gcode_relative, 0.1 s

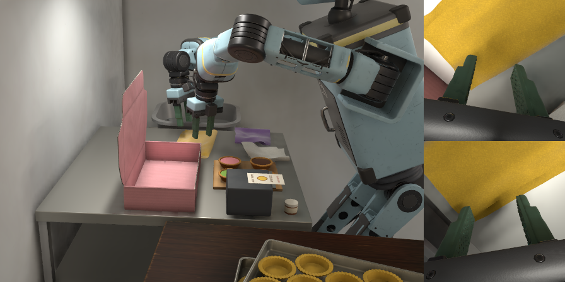R 561 -146 61, -14 6 -99, 43 90 -1, 51. L 495 -11 63, 7 -9 -99, -81 -58 -1, 42. Base. Camera 458 1451 580, 0 -94 -35, -100 -1 3

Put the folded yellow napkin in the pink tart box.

T1 G91 G1 X0.7 Y2.6 Z-0.4 A0.2 B0.3 C1.5 S50.8
T2 G91 G1 X-2.4 Y-3.4 Z-0.6 A-0.3 B-0.3 C3.0 S42.0
